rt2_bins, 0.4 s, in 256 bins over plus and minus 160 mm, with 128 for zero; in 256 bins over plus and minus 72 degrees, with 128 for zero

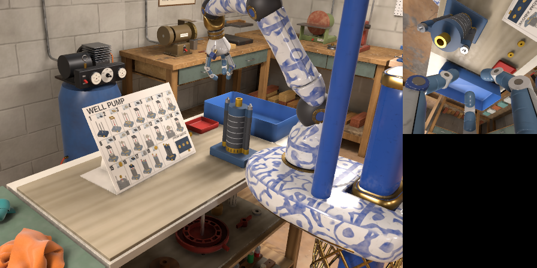R 496 -102 336, -5 -26 -96, 100 -5 -4, 39, tips 0 -27 146, 24 14 147, -24 14 147. Base. Camera -424 1081 737, 60 -70 -40, -75 -66 4

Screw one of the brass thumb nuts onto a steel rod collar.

0 179 139 117 141 150 210 185 128 128 128 128 128 128 128 128 128 128 128 128
